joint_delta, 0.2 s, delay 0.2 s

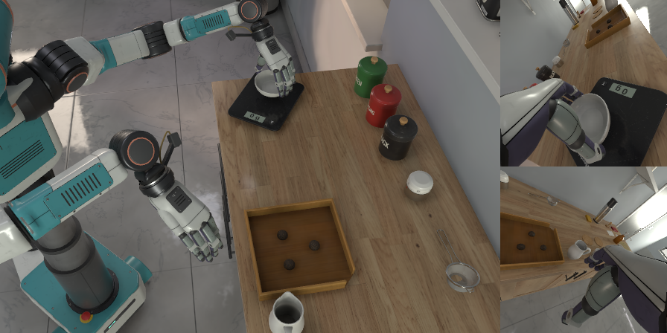R joints 111 13 -92 94 -110 85 -99, 554 75 204, 0 0 -100, 100 0 0, 93, tips 15 -10 122, 21 103 119, 4 105 123, -13 105 119, -28 101 98. L joints -20 63 55 84 86 -85 -40, 346 643 75, 1 0 -100, -97 26 -1, 93, tips 15 10 121, 22 -101 120, 4 -100 123, -13 -98 120, -28 -95 102. Torso joints 395. Camera 928 -247 1027, -37 50 -79, 80 60 0

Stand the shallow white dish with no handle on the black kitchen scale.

R500500500500500500500500 L496480486495491516478488t499493500i498512503m500504501r501503500l500499500
